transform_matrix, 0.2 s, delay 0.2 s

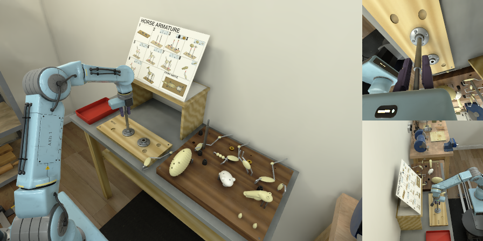R 570 226 107, 1 0 -100, 97 -26 1, 22. Base. Camera 65 -464 714, 64 46 -61, 62 -78 6
matrix: 0.256 0.967 0.009 0.570 0.967 -0.256 -0.003 0.226 0.000 0.010 -1.000 0.107; gripper: 0.022
base: 0.000 0.000 0.000

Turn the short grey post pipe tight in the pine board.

matrix: -0.594 0.804 0.006 0.568 0.804 0.594 0.002 0.234 -0.002 0.006 -1.000 0.108; gripper: 0.021
